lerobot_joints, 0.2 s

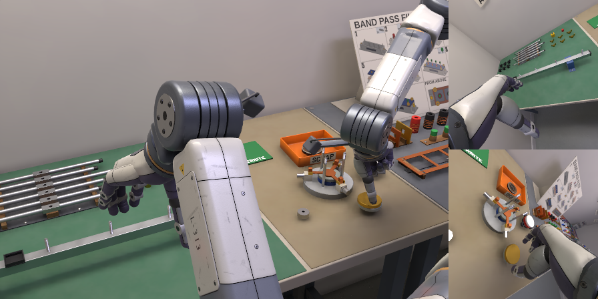R joints 113 6 -115 113 -80 102 -32, 394 -71 59, -24 -17 -96, 57 -82 0, 38, tips 15 10 125, 15 83 125, 7 44 74, -10 40 66, -21 39 59. L joints 23 79 16 115 81 -96 22, 439 446 241, 0 0 -100, -100 0 0, 96, tips 15 12 123, 21 -106 124, 4 -106 125, -13 -107 122, -28 -104 102. Torso joints 628. Base. Camera -8 771 665, 61 -62 -50, -72 -70 -1
{"right_j1.pos": 112.6, "right_j2.pos": 6.4, "right_j3.pos": -115.4, "right_j4.pos": 112.9, "right_j5.pos": -80.1, "right_j6.pos": 101.5, "right_j7.pos": -32.0, "right_grip.pos": 40, "right_thumb_x.pos": 15.4, "right_thumb_y.pos": 10.3, "right_thumb_z.pos": 124.8, "right_index_x.pos": 14.8, "right_index_y.pos": 83.5, "right_index_z.pos": 125.1, "right_middle_x.pos": 6.6, "right_middle_y.pos": 43.7, "right_middle_z.pos": 74.0, "right_ring_x.pos": -9.9, "right_ring_y.pos": 40.0, "right_ring_z.pos": 66.0, "right_little_x.pos": -21.4, "right_little_y.pos": 38.7, "right_little_z.pos": 59.2, "left_j1.pos": 23.0, "left_j2.pos": 78.7, "left_j3.pos": 16.4, "left_j4.pos": 115.1, "left_j5.pos": 80.9, "left_j6.pos": -96.5, "left_j7.pos": 21.6, "left_grip.pos": 100, "left_thumb_x.pos": 15.0, "left_thumb_y.pos": 12.0, "left_thumb_z.pos": 123.1, "left_index_x.pos": 21.1, "left_index_y.pos": -105.7, "left_index_z.pos": 124.2, "left_middle_x.pos": 4.0, "left_middle_y.pos": -106.2, "left_middle_z.pos": 125.3, "left_ring_x.pos": -12.5, "left_ring_y.pos": -106.9, "left_ring_z.pos": 121.5, "left_little_x.pos": -28.1, "left_little_y.pos": -104.4, "left_little_z.pos": 102.2, "t1.pos": 628.0, "forward.pos": 0.0, "left.pos": 0.0, "turn_left.pos": 0.0}

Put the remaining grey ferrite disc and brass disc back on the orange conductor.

{"right_j1.pos": 111.9, "right_j2.pos": 6.3, "right_j3.pos": -115.8, "right_j4.pos": 112.8, "right_j5.pos": -80.8, "right_j6.pos": 101.0, "right_j7.pos": -32.0, "right_grip.pos": 40, "right_thumb_x.pos": 15.4, "right_thumb_y.pos": 11.0, "right_thumb_z.pos": 124.7, "right_index_x.pos": 15.7, "right_index_y.pos": 83.3, "right_index_z.pos": 125.8, "right_middle_x.pos": 6.6, "right_middle_y.pos": 43.7, "right_middle_z.pos": 74.1, "right_ring_x.pos": -10.0, "right_ring_y.pos": 40.8, "right_ring_z.pos": 65.3, "right_little_x.pos": -21.1, "right_little_y.pos": 38.7, "right_little_z.pos": 59.3, "left_j1.pos": 22.8, "left_j2.pos": 78.5, "left_j3.pos": 16.5, "left_j4.pos": 115.2, "left_j5.pos": 80.8, "left_j6.pos": -96.5, "left_j7.pos": 21.6, "left_grip.pos": 100, "left_thumb_x.pos": 15.0, "left_thumb_y.pos": 12.0, "left_thumb_z.pos": 123.1, "left_index_x.pos": 21.1, "left_index_y.pos": -105.6, "left_index_z.pos": 124.2, "left_middle_x.pos": 3.9, "left_middle_y.pos": -106.2, "left_middle_z.pos": 125.3, "left_ring_x.pos": -12.6, "left_ring_y.pos": -106.9, "left_ring_z.pos": 121.5, "left_little_x.pos": -28.2, "left_little_y.pos": -104.4, "left_little_z.pos": 102.2, "t1.pos": 628.8, "forward.pos": -0.1, "left.pos": -0.1, "turn_left.pos": 0.0}
